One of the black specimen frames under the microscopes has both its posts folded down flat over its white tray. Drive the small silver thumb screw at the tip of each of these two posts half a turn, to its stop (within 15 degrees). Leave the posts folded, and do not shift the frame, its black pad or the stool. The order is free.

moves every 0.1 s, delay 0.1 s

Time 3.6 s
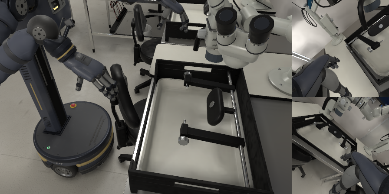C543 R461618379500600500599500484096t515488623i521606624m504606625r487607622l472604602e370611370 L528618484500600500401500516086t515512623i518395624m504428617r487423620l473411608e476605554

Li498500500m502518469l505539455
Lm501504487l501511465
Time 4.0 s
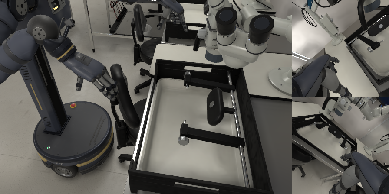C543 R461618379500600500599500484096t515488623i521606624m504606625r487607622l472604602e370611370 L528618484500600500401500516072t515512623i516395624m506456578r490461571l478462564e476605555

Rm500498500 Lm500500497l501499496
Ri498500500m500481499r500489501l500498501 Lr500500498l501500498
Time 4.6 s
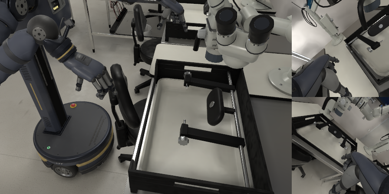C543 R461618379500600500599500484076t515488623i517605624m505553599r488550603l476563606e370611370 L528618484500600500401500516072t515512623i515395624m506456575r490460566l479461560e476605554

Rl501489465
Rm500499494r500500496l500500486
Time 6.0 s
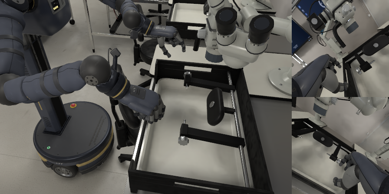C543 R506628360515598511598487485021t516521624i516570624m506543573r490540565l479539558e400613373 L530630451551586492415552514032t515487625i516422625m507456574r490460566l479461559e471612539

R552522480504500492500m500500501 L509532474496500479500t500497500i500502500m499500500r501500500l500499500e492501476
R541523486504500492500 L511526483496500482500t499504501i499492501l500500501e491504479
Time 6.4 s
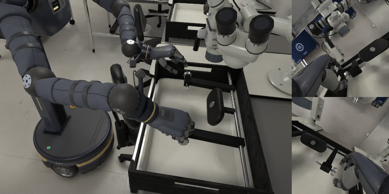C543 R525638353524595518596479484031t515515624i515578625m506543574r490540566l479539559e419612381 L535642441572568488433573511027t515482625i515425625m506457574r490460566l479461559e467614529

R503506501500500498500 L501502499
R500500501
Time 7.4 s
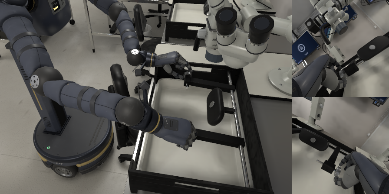C543 R528647354527595518596476485021t515522624i515572625m506543574r490540566l479539559e423615385 L541648440575564488436576510019t515477625i515428626m506457574r490460566l478461560e464616524

Rt500503500i500496500 Lt500495500i500501500
R500500500500500499500t500504500 Lt501494499i501506499l500500499
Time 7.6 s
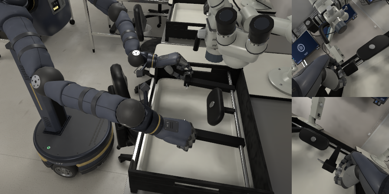C543 R528648355527595518596476485019t515523624i515571625m506543574r490540566l479539559e423615385 L541648440575564488436576510017t515475625i515430626m506457574r490460566l478461560e463616523

Rt500504500i500501500 Lt502487496i502514496m500500497r500500498l501500498
Rt500501500i500499500 L501500501500500501500t502480493i503522493r500500497l501500497
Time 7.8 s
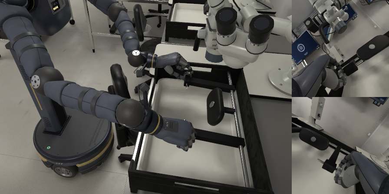C543 R528648355527594518596475485017t515525624i515570625m506543574r490540566l479539559e423615385 L541648440575564488436576510016t515474625i515430626m506457574r490460566l478461559e463616523

R500500501499500497500t501509498i501491498m500500499r500500498l500500499 L501500501500501504500t502479493i503522493m500500497
R499500501498500492500t501517496i502483496m500500497r500500497l500500497 L501499501499503508500m500500497r500500497l501500497
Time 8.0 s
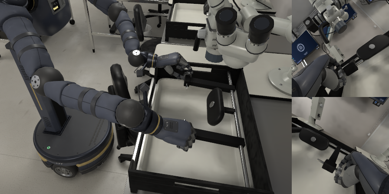C543 R528648355528594518596475485018t515524625i515570625m506543574r490540566l479539559e423615385 L542648440575565488435576510015t515473624i516431625m506457572r491460564l479461557e463616523

R498501501497500486500t502521494i503480494l501500497 L502498501498504514500m500500497r500500497
R497501502496500480500m500500497r500500497 L503498501498505521500m500500497l500500498e512487515
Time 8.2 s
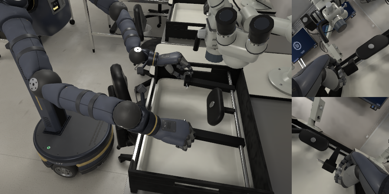C543 R528648355535592517593468485015t515526624i516568625m506543572r490540564l479539558e421618385 L542648440569570485430571511015t515473624i516431625m506456570r491460562l479461556e464616525

R497502502496500477500t502522493i502480494m500500497r500500497l501501498 L504498501497506524500m500500497r500500497l500500498e516478513
R497502502496500476500m500500497l501500498 L504498501496506525500e515477510
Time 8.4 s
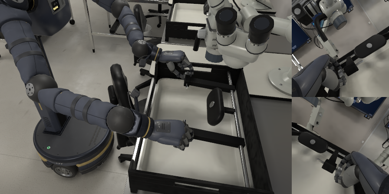C543 R528648355549586514587453486015t515526624i516568625m506543570r490540563l479539556e416623386 L542648440556580481420559513015t515473624i516431625m506456568r491460561l479461555e467613527

R497502502495501477500m500500497r500500497l500500498 L504498502496505526500m500500497r499500497l500499498e513475506
R497503501495501477500m500500497l500500498 L505499502495504526500e510477503
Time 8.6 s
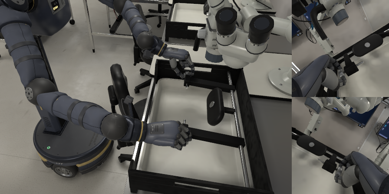C543 R528648355563577511578438488015t515526624i515568625m506544568r490540561l479539555e412629389 L542648440540589477411544514015t515473624i516431625m506456566r491460559l479461554e470608530

R497503501495501476500 L505500501495503526500e507476497
R497503501495501476500m500500497r500501497l500501498 L505500501495502526500m500499498r500499499l500499499e503479491
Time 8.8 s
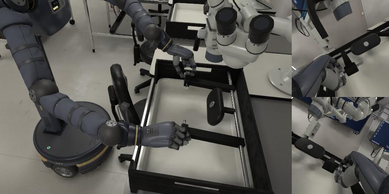C543 R528648355575566509566426489015t515526624i515568625m506544567r490540560l479540554e411635395 L542648440523593473405528516015t515474624i516431625m506456565r490460558l479460552e472603530

R498503501496501480500 L503500501495501522500e502482488
R499502500497501485500 L502500501496500515500
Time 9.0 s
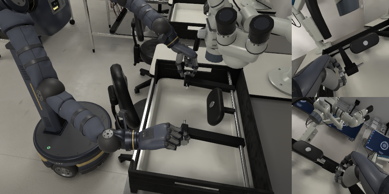C543 R527649355585552506552415491015t515527624i515569625m506544565r490541558l479540553e414639401 L543648440505595469402510516015t515474624i516432625m506456564r490460557l478459552e473599529

R500501500498500492500t502520494m500501498r499501499l500501499 L501500500498500509500i502520494m500499499r500498499l500499499
R500500500499500497500
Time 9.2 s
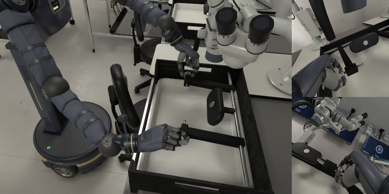C543 R527649355590544505544411492015t515527624i515569625m506544564r490541557l479540552e417639404 L543648440496594467401502516015t515474624i516432625m506455563r490459557l478459552e473596527

L499500500
Rm500501500r500501499l500501499
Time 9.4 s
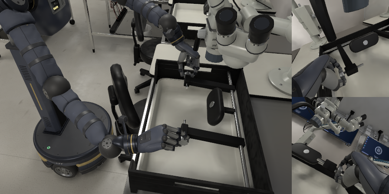C543 R527649355590543505543410493015t515526624i515568625m506544563r490542557l478541551e418638405 L543648440494594467401500516016t515474624i515432625m506455563r490458556l478458551e473596525

Ri503480494 Lt502480494r500499500
Rt501509498i501490498 Lt501490498i501510498
R500499500500500501500t500499500i500501500m500499500r500499501l500499501 L499500501500500499500t500501500i500499500r500501500
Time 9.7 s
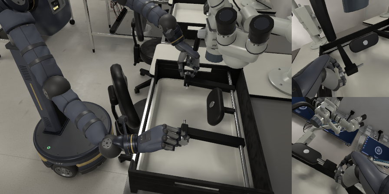C543 R527649355590543505543410493016t515526624i515568625m506545563r490542556l478542551e418638405 L543648440495594467401500516016t515474624i515431625m506455562r490458556l478458551e473596525

R500499500501500505500t500498500i500502500 L499500501501500495500t500502500i500499500r500501500
R501499500502499510500t500498500i500503500 L498500500502500489500t500503500i500498500
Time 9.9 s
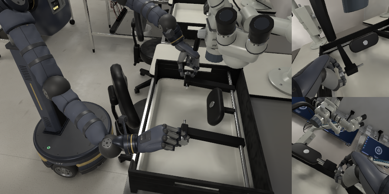C543 R528648355590543505544410493017t515525624i515569625m506545563r490542556l478542551e418639405 L543648440495594467401501516017t515474624i515430625m506455562r490458556l478458551e473596526

R502497500503499517500t500498500i500502500 L497500500504499482500i500498500
R503495500505499524500i500502500 L495501499506498474500
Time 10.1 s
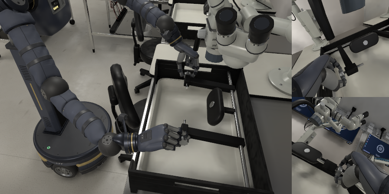C543 R528649355587549506550414492019t515524624i515571625m506544563r490541557l478541552e416639403 L543648440502595468402507516019t515476624i515429625m506455562r490458556l478458551e473596528

R503494500506499528500t500498500i500501500m500500503r500500502l501500501 L494501499506497470500t500501500i500500499
R503495499506499529500m500499506l500500503 L494501498505496468500t500502500i500501500m500501504r500501502l500501501
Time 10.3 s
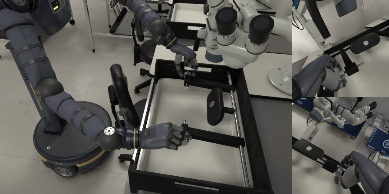C543 R528648355577563508564424490021t515523624i515572625m506544563r490541557l478541552e412636397 L543648441519594473404524515021t515477624i515428625m506455562r490458556l478458551e474598530

R504497499506500530500 L495502498505494468500m500501506r500503503l501503503e487527491
R505498499507500530500m500500504r500500502 L495503497504493468500i500500501m500500506r500501506l501502505e479537484
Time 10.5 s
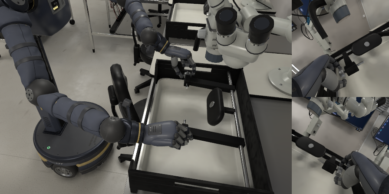C543 R528648355562578511579439488022t515522624i515573625m506544566r490541558l478541553e411630389 L542648441541588477412545514021t515478624i515428625m506455563r490459557l478459551e473601530

R504498498506501525500m500500504l500500502 L496503499503493473500m500501505e479532483
R502498499504500518500m500500504r500500502l501498503 L497502499502495481500l500500503e483520485
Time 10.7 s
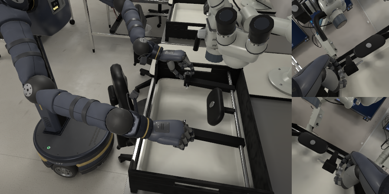C543 R529648355543589515590458486022t515522624i515573625m506543569r490541559l478541554e416621385 L542648440561577483424563512022t515479624i515428625m506456568r491461560l479461554e469608527

R500499500502500511500m500500502r500500502l501498503 L499501500502497489500m500500502r500500502
Rm500500502r500500502l501499503 L500500501501498495500m500500502r500500502l500500502
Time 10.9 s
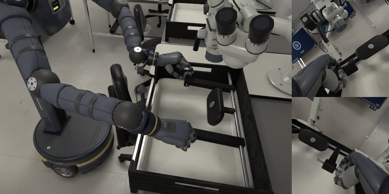C543 R529648355531594518595472485022t515522624i515573625m506543571r490541561l478540556e421616384 L542648440573567486433574511022t515479624i515428626m506457570r490460562l479461556e466613524

Rm500500502r500500502 L500500501i500500499m500500502
Rr500500502 Lm500500502r500500502l500500502
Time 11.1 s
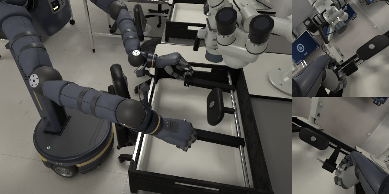C543 R528648355527595518596476484022t515522624i515573625m506543572r490541562l478539558e422614384 L542648440576564488436577511022t515479624i515428626m506456571r491460563l478461557e464614523

Rr500500502l500500501 Lm500500502
Rr500500502 Li500499500
Ll501500501
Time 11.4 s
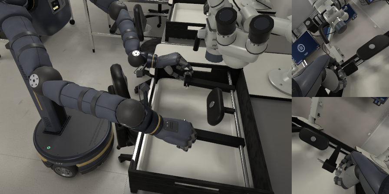C543 R528648355527595518596476484022t515522624i515573625m506543574r490541564l478539559e422614384 L541648440576564488437577510022t515479624i515427625m506457573r491460565l478461559e464614522

R501499501r500499501 Lm500500501r500500501
hold
Rr500500501
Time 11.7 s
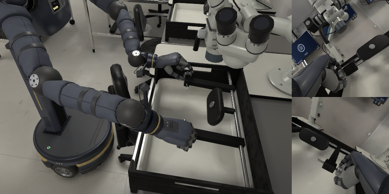C543 R528648355527595518596476484022t515522624i515573625m506543574r490541565l478539559e422614384 L541648440576564488436577510022t515479624i515427625m506457574r491460566l479461559e464614522

hold
L500500500
Rt500505500i500495500 Lt500496500i500504500
hold
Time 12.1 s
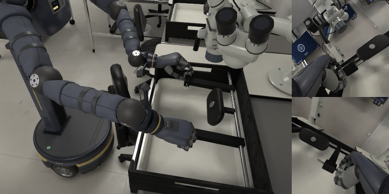C543 R529648355527595518596476484022t515522624i515573625m506543574r490540566l478539559e423614384 L542648440576564488436577510022t515479624i515427625m506457574r491460566l479461560e464614522

Ri500495500 Lt500496500
Rt500501500i500499500 L500500500500501501500t500496500i500504500
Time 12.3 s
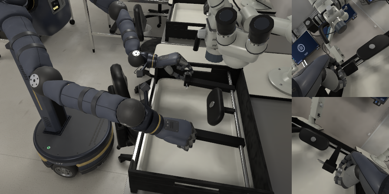C543 R529648355527595518596476484018t515523624i515570625m507543574r490540566l478539559e422614384 L542648440576564488436577510018t515476624i515429625m506457574r491460566l479461560e464614522

R500499500500500498500t501509498i501491498m500500499r500500498l501500499 L500500500500501502500
R499500500499500494500t502517495i503483495m500500497r500500497l501500497 L501499501499502506500t501489497i501512497m500500497r500500497l500500498
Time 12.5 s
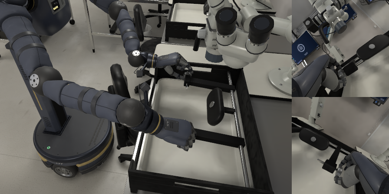C543 R529648355527595518596476484018t515523625i515570626m507543574r490540566l478539559e422614384 L542648440575565488436576511017t515475624i515429625m506457574r491460566l479461560e464614523

R498500501498500489500t502522494i503479494 L502499501499503511500t502481495i503519495
R497500502496500483500m500500497r500500497l501500497 L503498502498504518500t502481494i503520494m500500497l501500497
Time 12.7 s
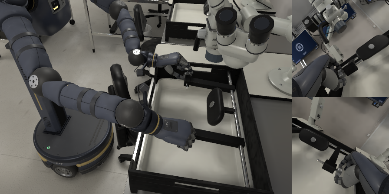C543 R529648355530594518595472484016t515524624i515568625m507543572r490540565l479539558e421616384 L542648440573567486434574511016t515474624i515430625m506457574r491460566l479461559e465613524

R497501502495500478500m500500497r500500497 L503497502497505523500t502479494i503521494m500500497r500500497l501500497
R497501502495500477500t502521494i503480494m500500497l501500498 L504497502496506525500t502480494m500500497e513485512
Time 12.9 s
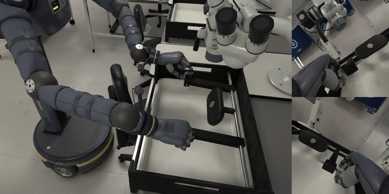C543 R528648355541590515591461485016t515525624i515568625m507543571r490540563l479539556e416620384 L542648440564575484425566512015t515473624i515431625m506457571r491460564l479461558e467612527

R497502502496500477500m500500497r500500497l500500498 L505498502496505525500m500500497r499500497l500500498e512479509
R497502501496501476500 L505499502495504525500m500500497r499500497l500500498e511476504
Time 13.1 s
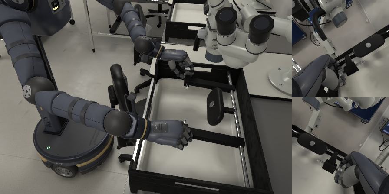C543 R528648355556582512583446487016t515525624i515568625m507543569r490540561l479539555e412627387 L542648440548585479415551514014t515473624i515431625m507457569r491460562l480461556e470609529

R497503501495501476500m500500497r500501497l500500498 L504499502495503525500e509476500
R497503501495501476500 L504500502495503526500m500500497r500499497l500499498e506478495
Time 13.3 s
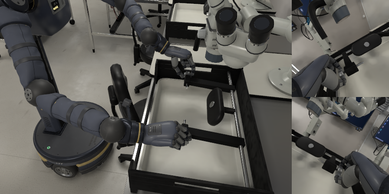C543 R528648355569572510572432488016t515525624i515568625m507543567r490540560l479539554e410633392 L542648440532591475408536515015t515474624i515432625m507457568r490460560l479461555e472604530

R497503501495501478500 L504500501495502525500e501481491
R498503501496501483500m500501498r499501498l500501499 L503500501496501519500e499487489
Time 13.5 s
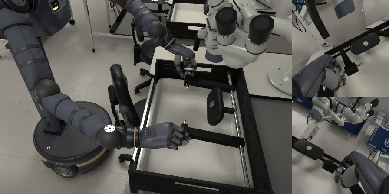C543 R528648355581559507559420490016t515525624i515568625m507543565r490541558l479539553e412637399 L543648440514595471403519516015t515473624i515431625m507457566r490460559l479460553e473599529

R499502501497501488500 L502500501497500512500m500499498r500499499l500499499
L500500501498500506500
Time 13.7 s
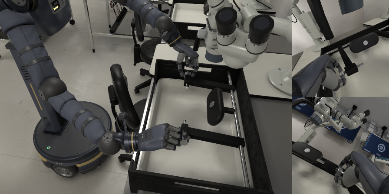C543 R528648355588548505548413492016t515525624i515568625m507543564r490541557l479540552e416639403 L543648440499595468401505516015t515474624i515432625m507457565r490459558l479460553e473596527

Rm500501499r500501499l500501499
Lm500499499r500499499l500499499
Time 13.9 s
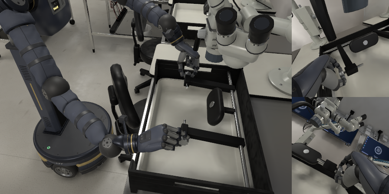C543 R528649355590543504543410492016t515526624i515568625m507544563r490542557l479540552e417639404 L543648440495594466401500516015t515474624i515431625m507456563r490459557l478459552e473596526

hold
Rt501514497i502485496 L500500500t501486496i503515496
Rt500504499i500496499 Lt500496499i501504499m500501500l500501500
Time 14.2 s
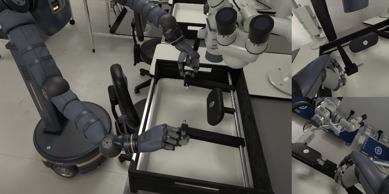C543 R528649355590543504543410493016t515526624i515568625m507545563r490542556l478541551e417639404 L543648440495594466401500516015t515473624i515431625m507455563r490458556l478458551e473596526

R500499500500499502500t500499500i500501500 L499500500501500498500t500501500i500499500r500501501l500501501
R501498500501499507500t500498500i500502500 L498500500502500492500t500502500i499498500
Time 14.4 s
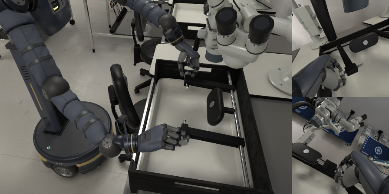C543 R528648355590543504543410493017t515525624i515569625m507545563r490542556l478541551e417639404 L543648440495594466401500516016t515474624i515431625m507455563r490458556l478458551e473596526

R501497499503499514500t500497500i500503500 L498500500503499485500t500503500i500497500
R502496500505499521500t500498500i500502500 L496501500505498478500i500498500
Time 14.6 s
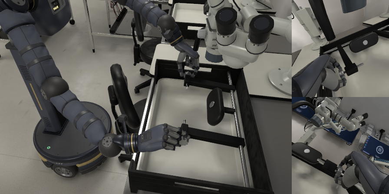C543 R528648355588547505547412493020t515523624i515570625m507545563r490542556l478541551e416639403 L543648440499595468401505516018t515475624i515429625m507456563r490459557l478459552e473596527

R503495500505499526500 L494501499506497472500i500499500
R504495500506499529500m500499504r500499502l500499501 L494501498506496469500t500502500m500500502r500500501l501500501
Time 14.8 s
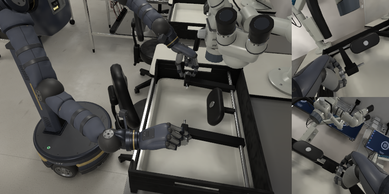C543 R528648355580560508560421491022t514522624i514572625m507545563r490542556l478541551e412637398 L543648441514595471403519515020t515477624i515428625m507456563r490459557l478459552e474597529

R504496499506500530500m500499507r500499504l500499503 L494502498505496468500m500501506r500501504l500500503e490525495
R504497499506500530500m500498507 L495503498505494468500e483533489
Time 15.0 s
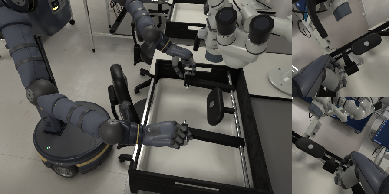C543 R528648355566575511575435489022t515521624i515572625m507545563r490542556l478541551e410631390 L542648441536590477409540514021t515477624i515427625m507456563r490459557l478459552e473600530

R504498499506500528500m500500505 L496503499504493470500m500500506r500500504l500500503e479533483
R503498499505501522500r500500502l500500502 L497502498503494477500m500500504r500499503e481525483
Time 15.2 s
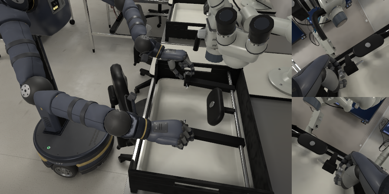C543 R529648355548587514588453487022t515521624i515572625m507543569r490541559l478540553e413622384 L542648440556580481420559513022t515479624i515427625m507457568r490460560l478459554e470607528

R501498499504501514500r500500503 L498501499501496484500m500500504r500499503l500500502
R500499500502500507500m500500502 L499501500501498492500r500500502
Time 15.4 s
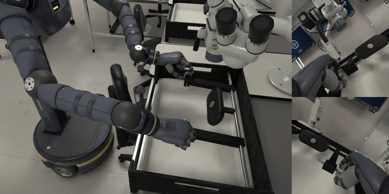C543 R529648355533593517594470485022t515521624i515572625m507544571r490541560l478540554e419616383 L542648440570570486431572511022t515479624i515427625m507457570r490459562l478459556e466612524

Rr500500502l501500502 Lm500500502r500501502l501502503
Rm499500502r500500502 L501500502500499500500r500501502
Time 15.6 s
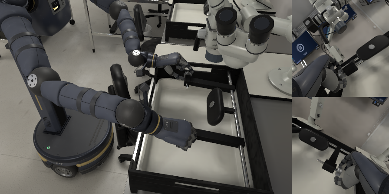C543 R528648355527594518596476484022t515521624i515572625m507544572r490541562l478540555e422613383 L541648440575564487436576511022t515479624i515427625m507457572r490459564l478459557e465614523

Rr500500502 Lm500499501
Rm500500501r500500502l500500502 L500500500
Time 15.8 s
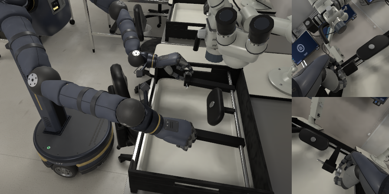C543 R528647355527595518596476484022t515521624i515572625m507543573r490541563l478540557e422613383 L542648440576564488436577510022t515479624i515427625m507457573r491460565l479461559e465614523

Ri500499500m500500501r500499502l500499503
R500500500t500505500i500494500 Lt500496500i500505500
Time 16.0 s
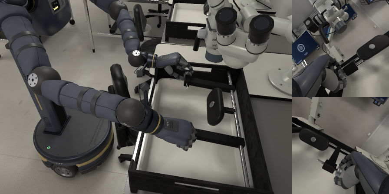C543 R529648355527595518596476484022t515521624i515573625m506543573r490541564l478540557e422613383 L542648440576564488436577510022t515479624i515427625m507456573r491460566l479461559e465614522

hold
Ri500494500 Lt500496500
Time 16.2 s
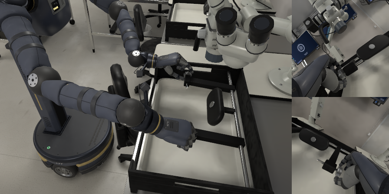C543 R529648355527595518596476484020t515522624i515571626m506543574r490540566l478539560e422613383 L542648440576564488436576510021t515478624i515428625m507456574r491460566l479461559e464614522

Ri501495499 Lt500500501i500499500
R499500501499500496500t501511497i502487496m500500498r500500498l501500498 L501500501500501504500t501493499i502509498r500500499
